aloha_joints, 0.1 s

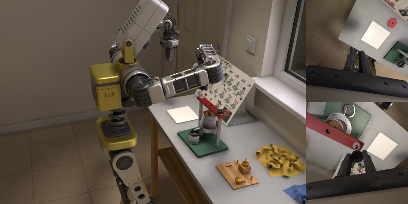R joints 104 10 -96 85 -76 87 -153, 440 14 273, 1 0 -100, -72 70 0, 29. L joints 96 73 -74 113 -80 109 61, 370 335 322, 0 0 -100, 33 -94 0, 12. Torso joints 464. Base. Camera -305 -1435 1074, 27 83 -48, 95 -31 -1
[1.672, 1.272, -1.294, 1.967, -1.390, 1.902, 1.068, 0.11, 1.818, 0.183, -1.679, 1.481, -1.330, 1.526, -2.662, 0.26, 0.464, 0.000, 0.000, 0.000]

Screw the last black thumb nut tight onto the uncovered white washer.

[1.671, 1.273, -1.294, 1.967, -1.390, 1.902, 1.067, 0.11, 1.801, 0.204, -1.692, 1.526, -1.348, 1.505, -2.641, 0.00, 0.464, 0.000, 0.000, 0.000]
